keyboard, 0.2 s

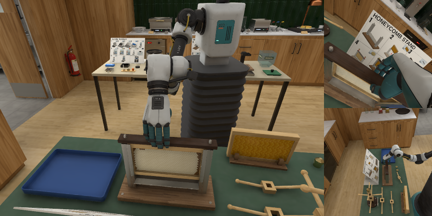R 5 365 437, 7 100 -1, -8 0 -100, 26, tips 15 25 124, 21 66 126, 4 67 125, -13 66 122, -27 62 109. Base. Camera 599, -1 50 87, 100 2 0

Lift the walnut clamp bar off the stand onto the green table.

> a1 r2 x15
